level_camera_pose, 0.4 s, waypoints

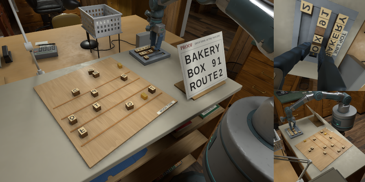R 117 463 959, -1 100 0, -55 0 83, 26. Base. Camera 514, 2 66 75, 100 -3 0
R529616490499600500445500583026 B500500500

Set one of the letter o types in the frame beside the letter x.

R529620489499600500445499583018
